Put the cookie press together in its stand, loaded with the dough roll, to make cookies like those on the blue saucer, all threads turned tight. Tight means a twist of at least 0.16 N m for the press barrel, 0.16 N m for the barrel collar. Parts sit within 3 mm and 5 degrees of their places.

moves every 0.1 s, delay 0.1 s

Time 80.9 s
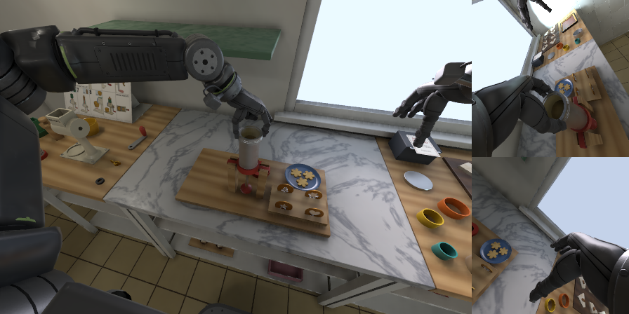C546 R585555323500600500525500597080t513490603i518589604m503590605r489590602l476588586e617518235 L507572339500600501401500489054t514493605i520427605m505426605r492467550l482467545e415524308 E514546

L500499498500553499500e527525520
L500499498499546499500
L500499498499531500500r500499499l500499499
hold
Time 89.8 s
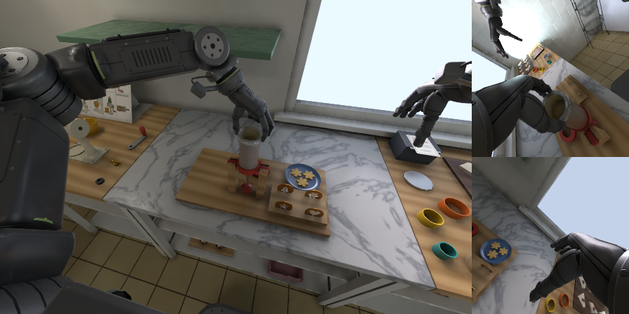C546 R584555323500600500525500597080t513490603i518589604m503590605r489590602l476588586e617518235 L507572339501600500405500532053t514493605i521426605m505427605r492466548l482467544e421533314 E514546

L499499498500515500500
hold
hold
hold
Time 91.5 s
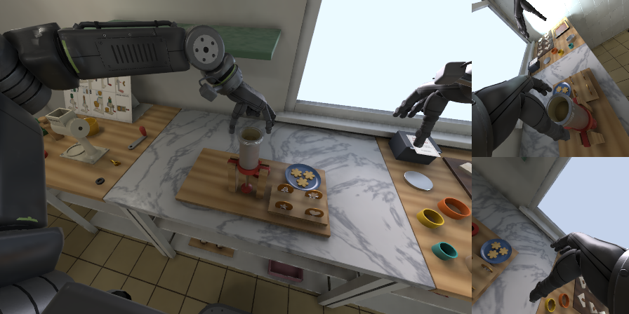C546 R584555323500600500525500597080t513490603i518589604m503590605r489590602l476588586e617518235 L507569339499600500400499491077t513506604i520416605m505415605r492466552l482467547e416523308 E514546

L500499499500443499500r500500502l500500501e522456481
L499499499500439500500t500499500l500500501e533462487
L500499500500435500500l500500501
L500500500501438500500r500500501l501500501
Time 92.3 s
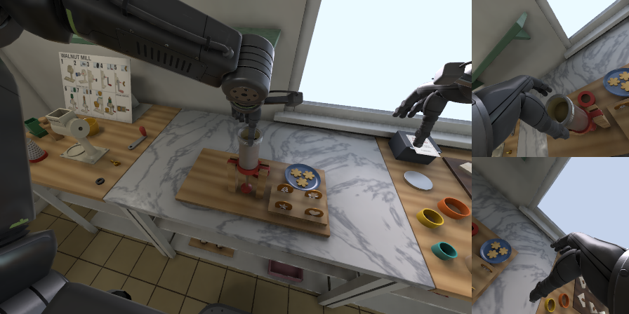C546 R584555323500600500525500597080t513490603i518589604m503590605r489590602l476588586e617518235 L507570339501600500496500400074t513504605i520417605m506418605r492467555l482467549e437499299 E514546

L498506499500499501500i500505500m500505500
Lt500496500i500505500m500505500
Lt500496500i500505500m500505500
Lt500496500i500505500m500505500
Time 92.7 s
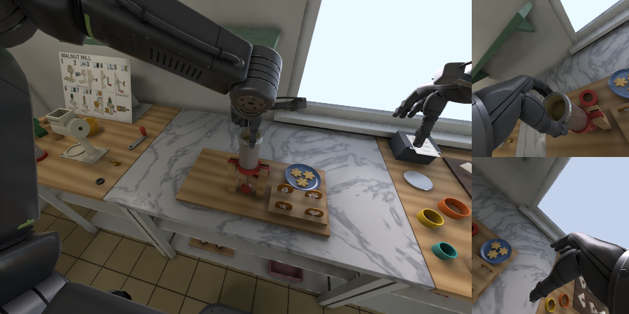C546 R584555323500600500525500597080t513490603i518589604m503590605r489590602l476588586e617518235 L507573339500600500507500400063t513499605i520423605m506423605r492467555l482467550e440499299 E514546

L499499499500503500500t500496500i500505500m500505500
L499499499500515500500t500494500i500503500m500503500
L499500499500530499500t501478499i499510500m499510499r500499498l500500499
L498500499500545499500t502464494i499517499m499516497r500500497l501500498e459519506
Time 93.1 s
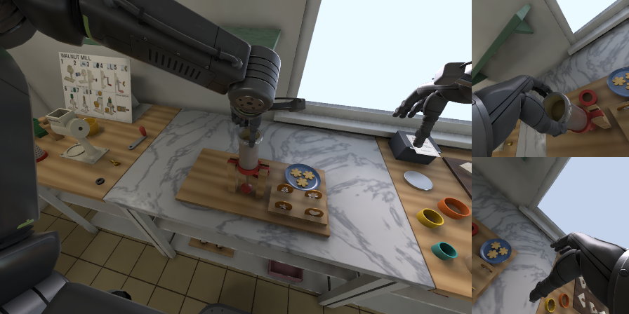C546 R584555323500600500525500597080t513490603i518589604m503590605r489590602l476588586e617518235 L507573339500600500501500400057t513497605i520427605m506427605r492467555l482467550e438499300 E514546

L498500499500553500500t502460491i499520498m500519496
L498500499501555500500t502460490i499521497m500520495r500500498l501500498
L499500500501554499500m500521495r500500498l500500498
L499500500500551499500r500500498
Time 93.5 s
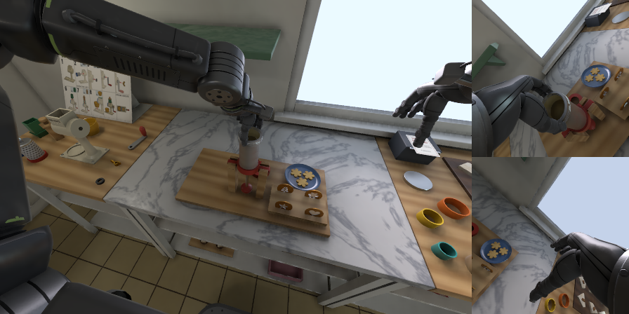C546 R585555323500600500525500597080t513490603i518589604m503590605r489590602l476588586e617518235 L507573339500600500444500417054t514494605i520427605m505427605r492467553l483467548e423507302 E514546

L499500500500549499500r500500498l500500498
L499500500500548499500
L499500500500550499500t501461490i498521497r500500498l500499498e500537518
L499500500500554500500
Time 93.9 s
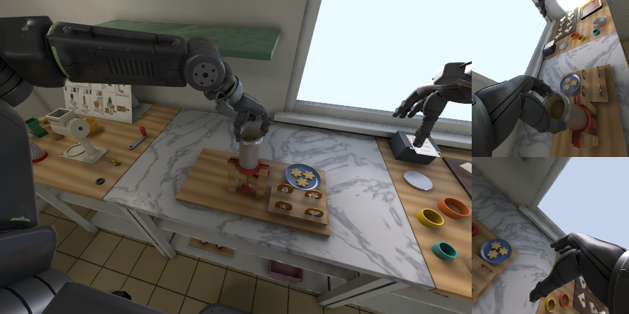C546 R585555323500600500525500597080t513490603i518589604m503590605r489590602l476588586e617518235 L507573339500600500406500466054t514494605i521428605m505427605r492467550l482467545e415521307 E514546

L499500499500557500500
L499500499500554499500r500499499l500499499
L500500499499547499500t500470495i498516499m500516497e531517517
L500499498499531499500t500490500i499506500m500506500r499500500
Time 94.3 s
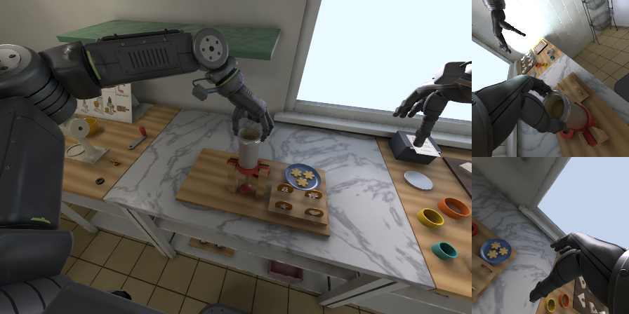C546 R584555323500600500525500597080t513490603i518589604m503590605r489590602l476588586e617518235 L507573339500600501403499524054t514494605i520428605m505427605r492467549l482466544e421533314 E514546

Lt500501500i500499500m500499500r500501501l500501501
Lt500501500
L499498498t500501500i500498500m500498500
L499494499500499500500t500501500i500498500m500497500
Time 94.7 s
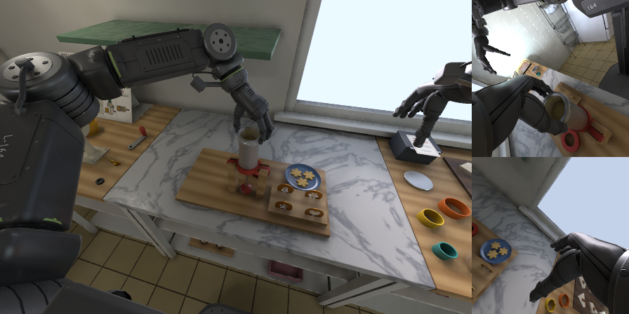C546 R584555323500600500525500597080t513490603i518589604m503590605r489590602l476588586e617518235 L507573339501600500417501556057t514496605i520426605m505426606r492467549l482466544e426535316 E514546

L499491499500496500500t500505499i500494500m500495500r500500501
L499490499500481500500t499509499i500490500m500490500r500500502l500500501
L499491499500465501500t499507500i500492500m500493500r500499504
L499494499500448500500t499503500i500498500m500498500l501501504e472477481
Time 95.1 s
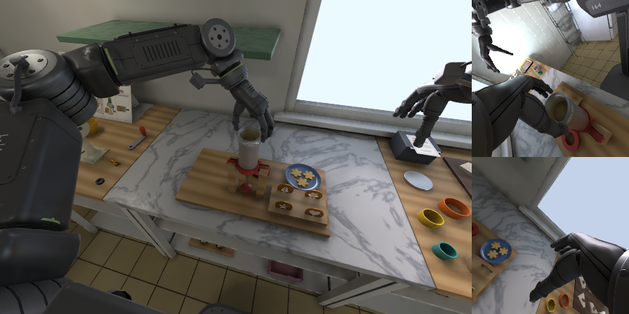C546 R584555323500600500525500597080t513490603i518589604m503590605r489590602l476588586e617518235 L507570339501600500413501549069t514501604i520419606m505420606r492467550l482466545e424533316 E514546

L499497498500439500500r500499503e475467476
L499498498500438499500r500500502
L500498498500440498500r500500502l500500502e497455475
L500498499500443498500
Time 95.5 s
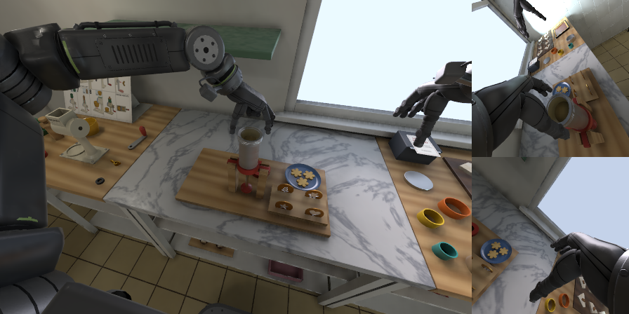C546 R585555323500600500525500597080t513490603i518589604m503590605r489590602l476588586e617518235 L507569339499600500402499482074t513504604i520417606m505418606r492466554l482467549e416523308 E514546

L500499498500443499500e521457482
L500500499500439500500
L500500499500435500500
L500500500501438500500
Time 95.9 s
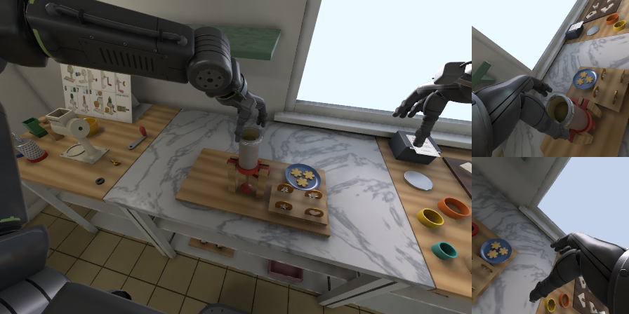C546 R585555323500600500525500597080t513490603i518589604m503590605r489590602l476588586e617518235 L507569339500600499439499421074t513504604i520417606m505418606r492466555l482467550e422507301 E514546

L500502500501446500500
L499506500501464500500
L499510499501481500500t500497500i500502500m500502500
L498509499t500495500i500504500m500504500
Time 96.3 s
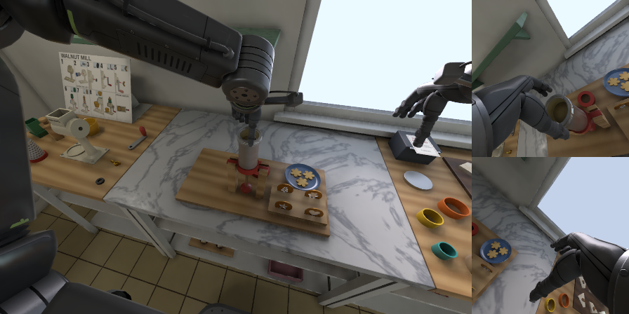C546 R584555323500600500525500597080t513490603i518589604m503590605r489590602l476588586e616518235 L507570339501600500501500400074t513504604i520417606m505418606r492466555l482467550e437499299 E514546

Lt500495500i500504500
L499502499t500495500i500504500m500504500
Lt500495500i500504500m500504500
Lt500495500i500504500m500504500
